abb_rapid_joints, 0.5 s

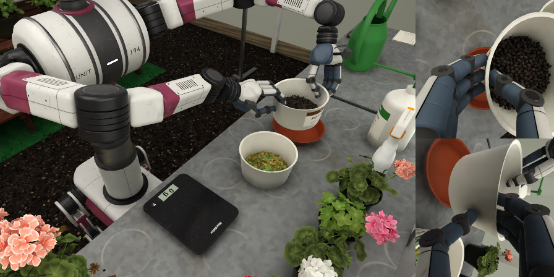R joints 99 -6 74 90 28 37 -96, 524 305 1072, 51 74 -43, 24 36 90, 13, tips 0 -19 144, 23 15 146, 0 12 146, -23 16 146. L joints 115 65 64 74 -57 -68 59, 608 442 1076, 30 -40 -87, -56 -81 18, 0, tips 0 12 144, 23 -4 146, 0 -5 147, -23 -4 146. Torso joints 247. Camera 852 -392 1617, -48 55 -68, 76 65 -1
T_ROB_R: MoveAbsJ [98.9,-6.2,73.9,89.8,27.6,36.8,-96.5], vmax, fine, tool0;
T_ROB_R: g_MoveTo 13.1;
T_ROB_R: Set_thumb [0.0,-18.7,143.9];
T_ROB_R: Set_index [23.0,15.2,146.2];
T_ROB_R: Set_middle [0.0,12.1,145.9];
T_ROB_R: Set_ring [-23.0,16.4,145.7];
T_ROB_L: MoveAbsJ [115.4,65.4,64.1,74.5,-56.8,-68.0,59.5], vmax, fine, tool0;
T_ROB_L: g_MoveTo 0.0;
T_ROB_L: Set_thumb [0.0,11.9,144.2];
T_ROB_L: Set_index [23.0,-4.1,146.0];
T_ROB_L: Set_middle [0.0,-4.7,146.5];
T_ROB_L: Set_ring [-23.0,-4.4,146.1];
Set_torso [246.8];

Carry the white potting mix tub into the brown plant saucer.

T_ROB_R: MoveAbsJ [90.3,-13.8,73.0,77.3,21.4,33.5,-96.9], vmax, fine, tool0;
T_ROB_R: g_MoveTo 0.3;
T_ROB_R: Set_thumb [0.0,-11.2,141.9];
T_ROB_R: Set_index [23.0,11.9,144.6];
T_ROB_R: Set_middle [0.0,11.1,145.5];
T_ROB_R: Set_ring [-23.0,13.6,144.5];
T_ROB_L: MoveAbsJ [108.4,65.1,64.0,66.0,-53.5,-66.1,49.4], vmax, fine, tool0;
T_ROB_L: Set_thumb [0.0,4.5,141.0];
T_ROB_L: Set_index [23.0,-0.1,144.0];
T_ROB_L: Set_middle [0.0,0.3,144.2];
T_ROB_L: Set_ring [-23.0,-1.2,144.4];
